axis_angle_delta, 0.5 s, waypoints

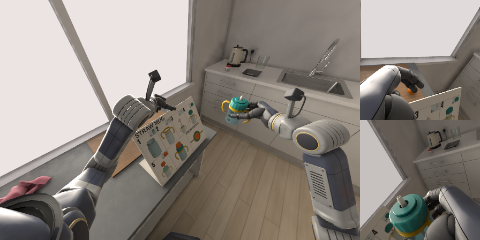R 540 -145 345, 40 79 -47, 91 -42 6, 52, tips 15 14 124, 21 81 126, 4 81 126, -13 79 122, -27 76 109. L 541 140 345, 62 -53 -57, -65 -76 0, 62, tips 15 -8 125, 24 -85 126, 6 -85 125, -10 -40 66, -22 -39 60. Base. Head 10 40. Camera 117 16 629, 75 13 -65, 17 -99 0

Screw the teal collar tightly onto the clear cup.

right position: 0.0 -0.2 0.0; gripper: 3.7; thumb: 0.3 4.2 -1.4; index: -0.1 -2.5 -0.5; middle: 0.0 -1.4 -0.3; ring: 0.1 -0.4 -0.1; little: 0.0 0.0 0.0
left position: 0.0 -0.1 0.0; rotation: 0.97 0.25 -0.03 0.1; gripper: 6.2; thumb: 0.0 0.0 0.0; index: 0.0 0.0 0.0; middle: 0.0 0.0 0.0; ring: 0.0 0.0 0.0; little: 0.0 0.0 0.0
base: 1.4 -4.0 3.5
head: -0.2 0.0
